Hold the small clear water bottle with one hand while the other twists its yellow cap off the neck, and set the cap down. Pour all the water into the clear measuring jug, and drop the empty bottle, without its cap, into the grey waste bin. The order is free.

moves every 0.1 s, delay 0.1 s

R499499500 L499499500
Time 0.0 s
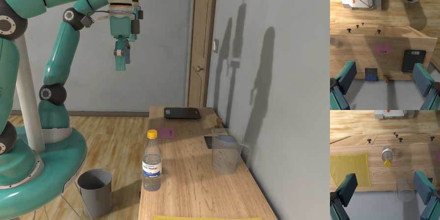C522 R471535416500600500497500600096e411503386 L464526525500600500497500600096e402504519

R500499500500502500500 L501502498502504499500
R501499500500504500500 L503506495504510497500
R502500499500506500500 L505511492507517496500
R502501499500509500500 L506516489510524494500
R503502499500512500500 L508518487511527493500
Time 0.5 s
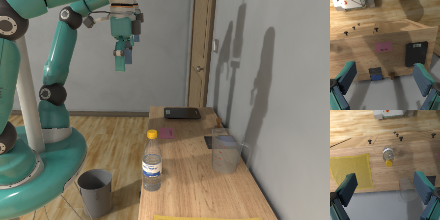C522 R472535416500600500505500600096e412503387 L466530522505600508517491598096e399503519

R505503500500514500500 L508518487512528493500
R506503500500516500500 L508518487512529493500
R506504499500517500500 L508518487511529493500
R505504499500518499500 L508517486511529493500
R505504499500518499500 L508517486512529494500
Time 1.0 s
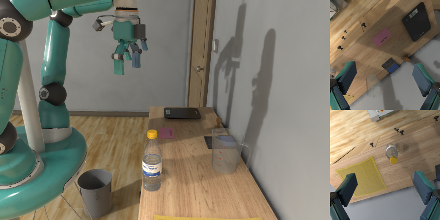C522 R475537415500600500534500594096e414504387 L470541515527594521562466571096e388502520

R505503498500517500500 L508518486512529494500
R506503498500517500500 L508518486512529494500
R506504499500518500500 L508518485512529494500
R506504499500518500500 L508519485512529494500
R506504499500517500500 L508519484512529494500
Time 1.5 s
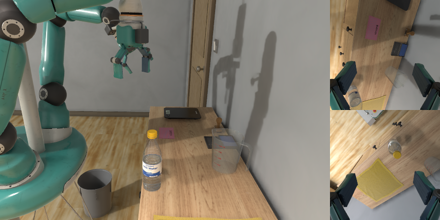C522 R478540414500600500564500577096e416505387 L475552507550584521583447517096e381502523

R505504499500517500500 L508519484512529495500
R505504498500518500500 L508520483512529495500
R505504498500518499500 L508520483511529495500
R506504498500517499500 L508521482511529495500
R505504498500517500500 L508521481511530494500
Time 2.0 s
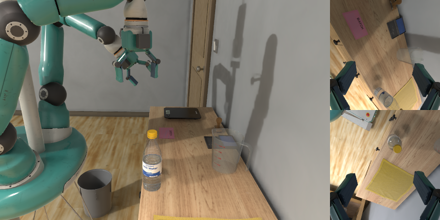C522 R482543414500600500586500551096e418506388 L480564497566575507570442459096e379502523

R505504498500517500500 L508522481510530494500
R506504499500517500500 L508522480510530495500
R506504498500518500500 L508523479509530494500
R506504498500518500500 L508523478507530493500
R505504498500517500500 L508524478506531493500
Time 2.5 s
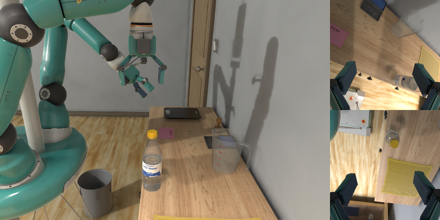C522 R485546412500600500598500519096e420507388 L485578486570568480527449419096e385502522

R505504498500517500500 L508524477505531492500
R505504498500518500500 L507523476503530491500
R505505498500518500500 L507523476501530490500
R505504498500517500500 L506523476498530489500
R505504498500517500500 L506523476496530488500
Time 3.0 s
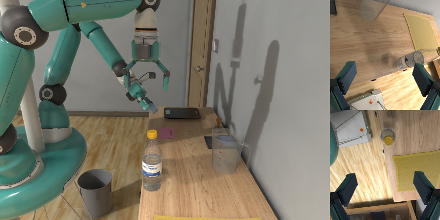C522 R488549411499600500599501485096e422508388 L489592473559560445468455417096e403506522

R505504498500518499500 L505522476494528486500
R505505497500518499500 L504521475492527485500
R505504497500517500500 L504519475490526483500
R505504498500516500500 L503518476489525482500
R504504498500515500500 L502517477488523481500
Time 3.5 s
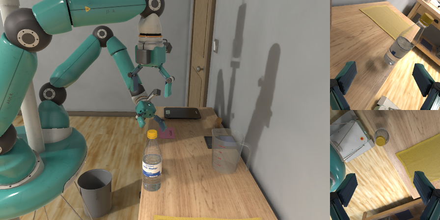C522 R491552410500600500588500453096e424509388 L492604459535535413420463453096e430522524

R503503498500514500500 L501516477487522480500
R502502498500512500500 L500514478487519480500
R502502499500509500500 L500512480488517481500
R501501499500507500500 L499509484490514484500
R501500499500506500500 L499506488492510488500
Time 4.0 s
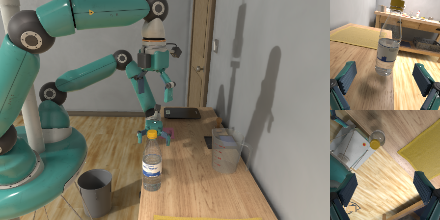C522 R493555409500600500575500434096e426510387 L492613447505506400401491494096e451547521

R500500499500504500500 L499503493495505492500
hold
hold
R499498500
hold
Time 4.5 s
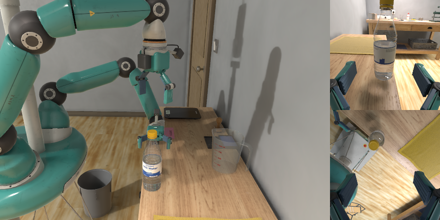C522 R493555409500600500572500431096e426510387 L492615445499500400400500501096e455555518

hold
R499497500 L500497500
hold
L499498499
hold
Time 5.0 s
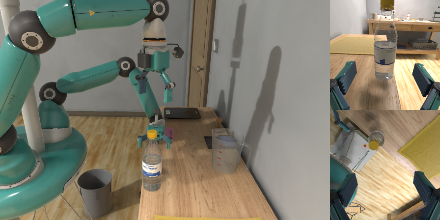C522 R493554409500600500572500431096e426510387 L492614445499500400400500501096e455554518

hold
L499500492500500500492
L499502481
L499504468
L499505459
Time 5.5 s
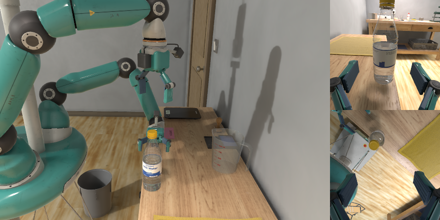C522 R493555409500600500572500431096e426511387 L492615439499500400400500501088e456555515

L499504458
L499502461
L499500470
L499499479
L499498486
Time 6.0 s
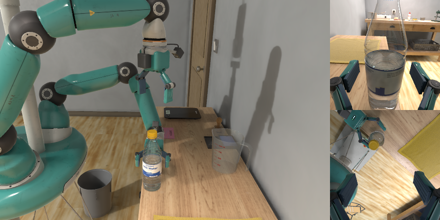C522 R493555409500600500572500431096e426511387 L492617418499500400400500501088e460557501

L499499491
L499499495
hold
hold
hold
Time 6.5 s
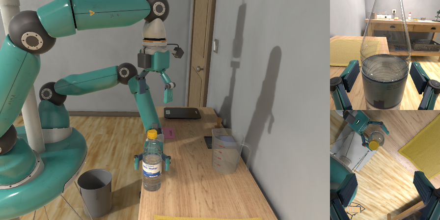C522 R493555409500600500572500431096e426511387 L492617415499500400400500501088e460557497

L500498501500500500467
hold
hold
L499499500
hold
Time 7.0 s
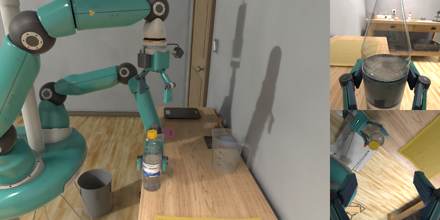C522 R493555409500600500572500431096e426511387 L492617415499500400400500501062e460557497

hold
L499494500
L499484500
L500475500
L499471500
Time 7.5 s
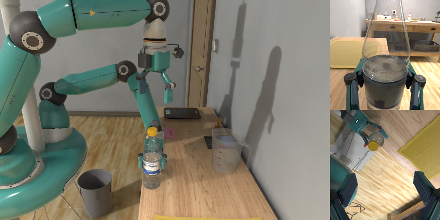C522 R494555409500600500572500431096e426511387 L492613415499500400400500501060e459555497

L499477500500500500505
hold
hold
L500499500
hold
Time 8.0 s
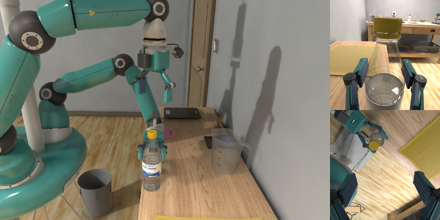C522 R493555409500600500572500431096e426511387 L492606415499500400400500501061e456548498

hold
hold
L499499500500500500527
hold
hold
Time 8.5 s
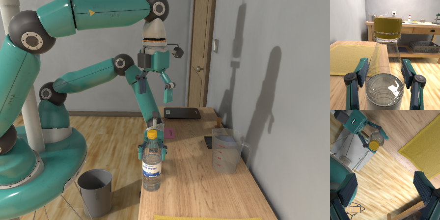C522 R493555409500600500572500431096e426511387 L492606415499500400400500501063e456548498

hold
hold
hold
L499500500
L499503500
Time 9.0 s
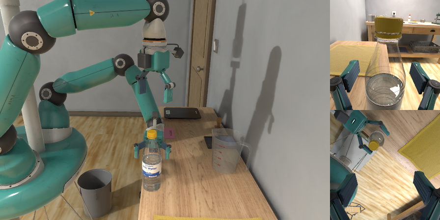C522 R493555409500600500572500431096e426511387 L492606415499500400400500501088e456548498

L499509500
L499514500
L499516500
L500515500
L500513500
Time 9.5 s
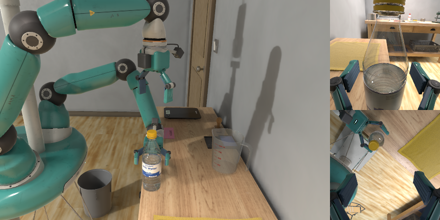C522 R493555409500600500572500431096e426511387 L491613415499500400400500501088e458553498

L499510500
L499505500
hold
hold
hold
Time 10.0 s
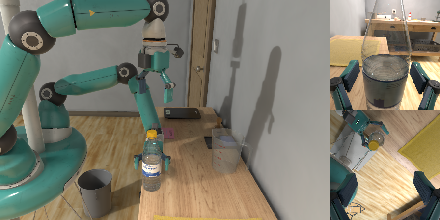C522 R493555409500600500572500431096e426511387 L491617415499500400400500501088e460557497

L500499500500500500467
hold
hold
hold
hold
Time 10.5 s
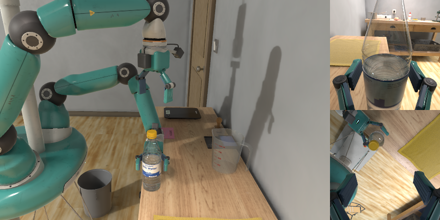C522 R493555409500600500572500431096e426511387 L492617415499500400400500501073e460557497

hold
hold
hold
L499493500
L499484500
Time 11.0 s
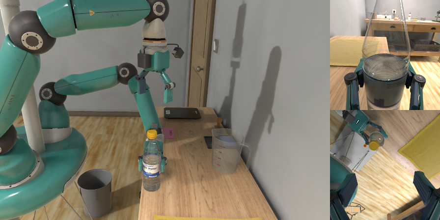C522 R493555409500600500572500431096e426511387 L492617415499500400400500501058e460557497

L499475500
L499470500
L499476500
L499488500
hold
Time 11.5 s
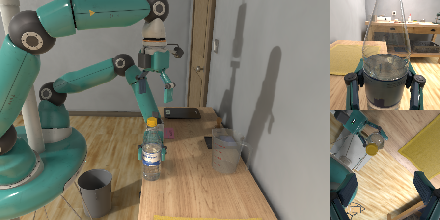C522 R493555409500600500572500431096e426511387 L491606415499500400400500501058e456548498

hold
R500504506500502500462 L504497500
R502511512500504500500 L509495501
R504517517500505500500 L511495501
R504519520500506500500 L509496501
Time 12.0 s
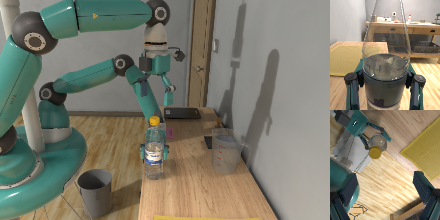C522 R494558412500600500569500428091e427511388 L494605415499500400400500501058e457549498

R503515517500506499500 L504497500
R502510512500504499500
R501504506
hold
R499499500
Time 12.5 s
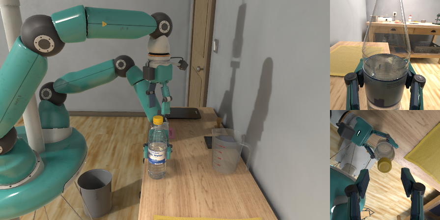C522 R496565419500600500564500423058e430512392 L496605415499500400400499501058e457549498

hold
hold
hold
R499503500
R498508500
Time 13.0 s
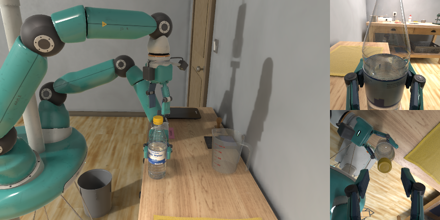C522 R496565419500600500564500423058e430512392 L496605415499500400400500501058e457549498

R498513499
R498514499500501501500
R498512499
R499509500499500500500
hold
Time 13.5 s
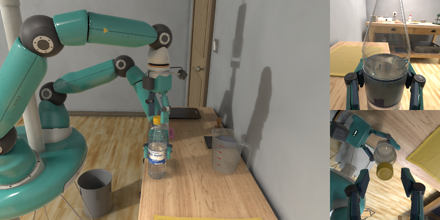C522 R496573419499600500563500423058e430513391 L496605415499500400400500501058e457549498

hold
R499499500
hold
R499498500500500500460
R499498500500500500460
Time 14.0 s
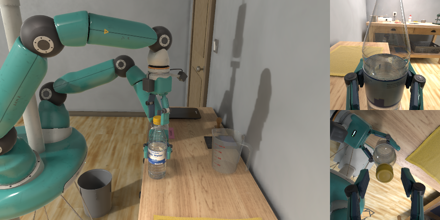C522 R496574419499600499564500423058e430513391 L496605415499500400400500501058e457549498

R498498500500500500460
R498499500500500500463
hold
hold
hold
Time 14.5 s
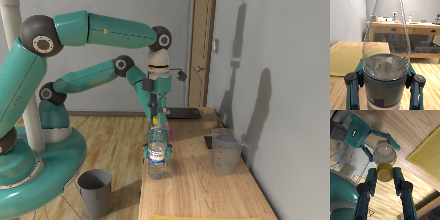C522 R496574419499600499564500423030e430513391 L496605415499500400400500501058e457549498

hold
R500498500500498500500
R500498500500489500500
R499499500501477500500 L499498500500501499500
R498499500501463500500
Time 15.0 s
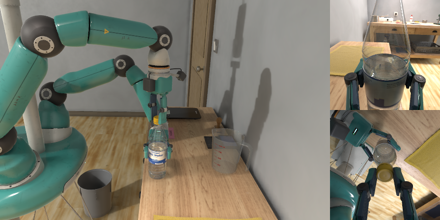C522 R496573419499600499571500430030e430513391 L496605415500500400400499500058e457549498

R499498500500453500500 L498497500500503499500
R499498501500449501500 L499497500
R499499501500449501500
R498499500501450501500
R498498500501450501500
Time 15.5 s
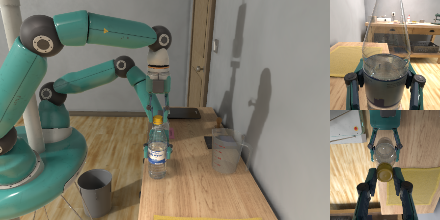C522 R496573419500600499599500512030e430512391 L496605415498499400400500502058e457550498

R498498500500450502500
R498499500500450502500 L500498500
R498499500500450502500
R497498500500450502500
R497498500499450502500
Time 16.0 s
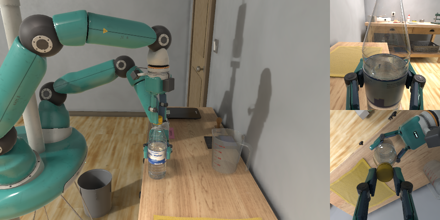C522 R496573419501600500548500588030e429512390 L496605415497500400400501503058e457550498

R497498500499449502500
R497499499499449502500
R497499498499450502500
R497498498499450502500
R498498499499450502500
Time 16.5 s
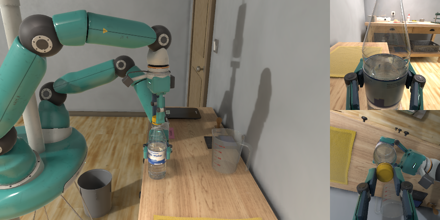C522 R496573419500600500455500589030e429512390 L496605415497500400400501503058e457550497

R498499499499450501500
R498499498499450501500
R498498498499450501500
R498498498499450501500
R498498498499450501500
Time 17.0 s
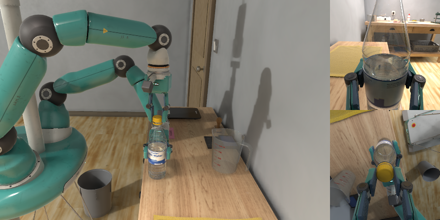C522 R496573419500600501401500515030e430512391 L496605415498501400400500502058e457549497

R498499498499450501500
R499499498499450501500
R499498498499450501500
R499498498499450500500
R499499499499450500500
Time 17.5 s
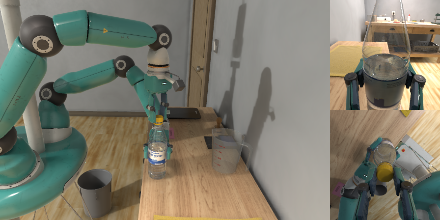C522 R496573419499600500431500428030e430512391 L496605415498500400400500502058e457550497

R499498499499450500500
R499498499500451500500
R499499499500457500500
R499498500500466500500
R500496500500481500500
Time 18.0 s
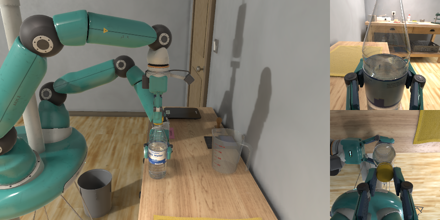C522 R496573419499600499512499401030e430512391 L496605415498500400400500502058e457550498

R500494500500494500500 L499498500500500500500
hold
hold
L499498500500499500500
hold
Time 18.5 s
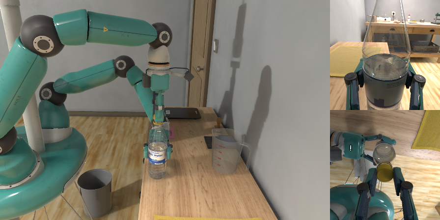C522 R496571419499600499523499403030e430513391 L496605415498500400400500502058e457550498

hold
R499495500
R499490500
R502485498500502500500
R506483494500505500500 L500498501
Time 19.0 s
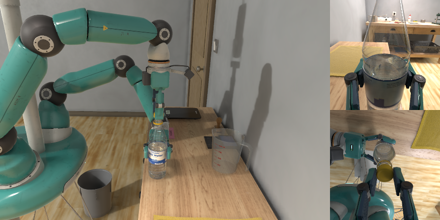C522 R496569419499600499522499402030e430512391 L496605415499500400400500501058e457549498

R515495487500510500500 L506498505500499502500
R524511481500515500500 L513498511500497505500
R525528481500515500500 L521497517499496509500
R521539484500513499500 L527497521499495513500
R516545487500511499500 L527497522499495515500
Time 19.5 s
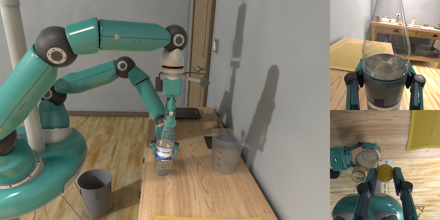C522 R507575410499600500500500400030e437518391 L504604421503499400401489497058e457551500

R512547490500509499500 L526496521498496516500
R509549492500507499500 L523497518498496517500
R508549493500505499500 L521498517498496517500
R507549493500505499500 L519497515498497517500
R507549494500505499500 L517497514498498517500
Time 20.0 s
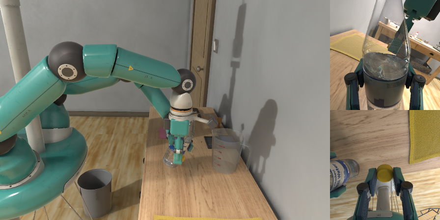C522 R513603405499600500485500401030e445526388 L518604432511498401410458491058e459557505

R505549495500504499500 L516498513498498517500
R503548497 L515498513498498517500
R502542498500501500500 L514498512498498517500
R501535499500501500500 L513497511498498516500
R500524499 L511497509498498515500
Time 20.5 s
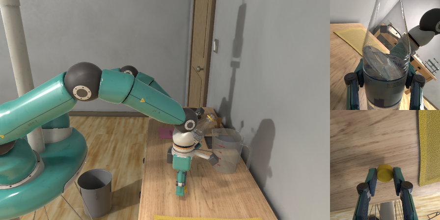C522 R516629403499600500480500402030e453538386 L527604439515499401428431490058e460562507

R499514500 L509498507499499513500
R498507500 L506498506499499510500
R499505500 L504497504499499507500
L502497502
L500498501500500501500
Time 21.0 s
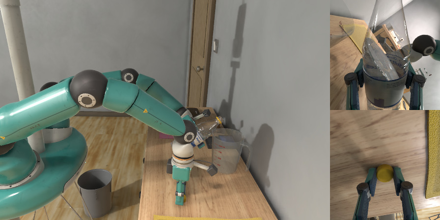C522 R516637403500600500480500402030e456542386 L531604442516500401443418491058e461565508

L499498500
hold
hold
hold
hold
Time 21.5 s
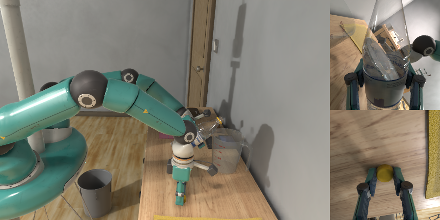C522 R516637403500600500480500402030e456542386 L531604442516500401443418491058e461565508

L498497500
hold
hold
hold
R499498500500500500528 L497496500499500505500
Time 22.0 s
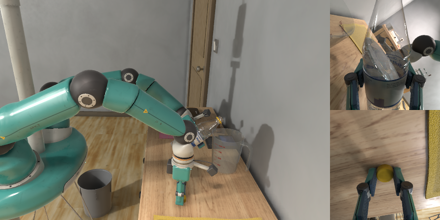C522 R516637403500600500480500402030e456542386 L531604442516500401443418490058e461565508

R499497500 L495494499498500509500
R499490500 L495493499498500511500
R498481499 L496493499498501512500
R497469498500501499500 L496492500498501513500
R494460496500502500500 L496491500498500513500
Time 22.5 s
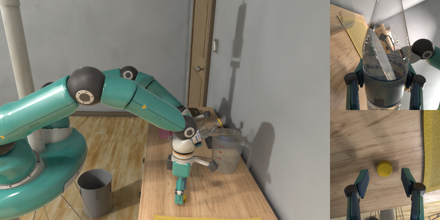C522 R516631403500600500480500402058e454540386 L529602442516500401460409494058e460563508

R489455492500504500500 L496491500498500511500
R485454489500506500500 L497492499499500510500
R481456485500507500500 L498493499499500508500
R478459482500508500500 L499493500499500507500
R476461481500509501500 L499493500499500506500
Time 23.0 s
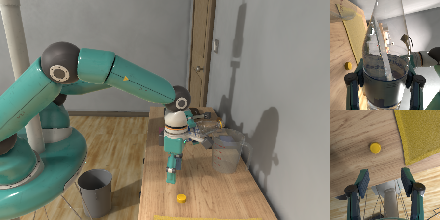C522 R508608397501600500470500405058e443526382 L528599442516500401478403496058e459559509

R475461480500509501500 L499493500499500506500
R475461480500510500500 L499494500499500506500
R475461480500510500500 L499494500499500506500
R475462481500509501500 L499493500499500506500
R475462481500509501500 L499493500499499506500
